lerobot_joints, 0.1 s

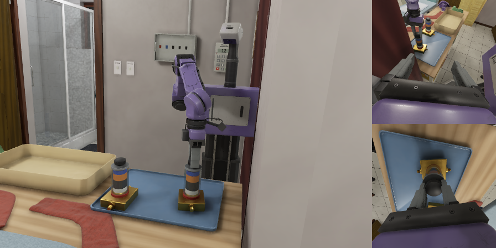R joints 135 -3 12 69 15 -78 113, 604 -157 169, 1 0 -100, 98 20 0, 37. L joints 163 82 43 133 -24 -56 158, 389 131 339, 26 -83 -49, -97 -24 -9, 94. Torso joints 785. Base. Camera 1495 -147 521, -97 -5 -24, -6 100 5
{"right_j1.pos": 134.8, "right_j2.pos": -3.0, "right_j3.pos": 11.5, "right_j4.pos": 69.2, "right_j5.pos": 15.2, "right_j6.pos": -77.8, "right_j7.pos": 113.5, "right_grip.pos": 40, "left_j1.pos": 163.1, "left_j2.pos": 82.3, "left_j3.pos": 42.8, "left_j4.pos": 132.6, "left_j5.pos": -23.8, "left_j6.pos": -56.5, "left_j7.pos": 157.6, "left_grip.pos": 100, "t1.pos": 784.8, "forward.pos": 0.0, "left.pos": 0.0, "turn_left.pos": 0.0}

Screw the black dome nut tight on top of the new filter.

{"right_j1.pos": 133.9, "right_j2.pos": -5.3, "right_j3.pos": 8.6, "right_j4.pos": 68.9, "right_j5.pos": 18.8, "right_j6.pos": -77.1, "right_j7.pos": 124.7, "right_grip.pos": 31, "left_j1.pos": 162.7, "left_j2.pos": 81.5, "left_j3.pos": 42.9, "left_j4.pos": 132.1, "left_j5.pos": -23.3, "left_j6.pos": -56.0, "left_j7.pos": 157.0, "left_grip.pos": 100, "t1.pos": 784.1, "forward.pos": 0.0, "left.pos": 0.0, "turn_left.pos": 0.0}
